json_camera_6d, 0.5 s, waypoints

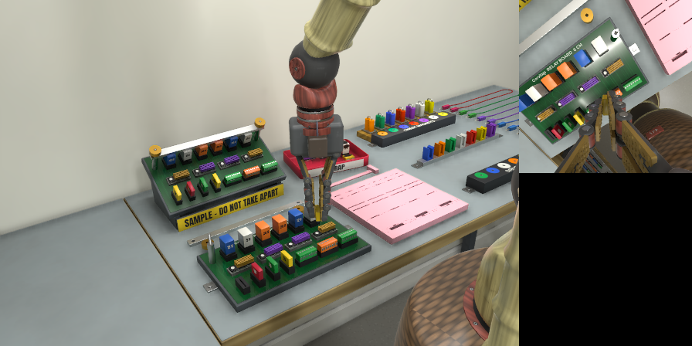R 111 66 887, 8 88 46, 100 -6 -6, 7. Base. Camera 589, -6 -89 -46
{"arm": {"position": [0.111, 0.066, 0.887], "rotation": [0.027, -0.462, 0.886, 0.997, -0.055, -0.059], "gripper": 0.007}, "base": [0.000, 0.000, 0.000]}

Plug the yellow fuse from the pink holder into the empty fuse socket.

{"arm": {"position": [-0.008, 0.120, 0.821], "rotation": [-0.461, -0.380, 0.802, 0.885, -0.267, 0.382], "gripper": 0.000}, "base": [0.000, 0.000, 0.000]}
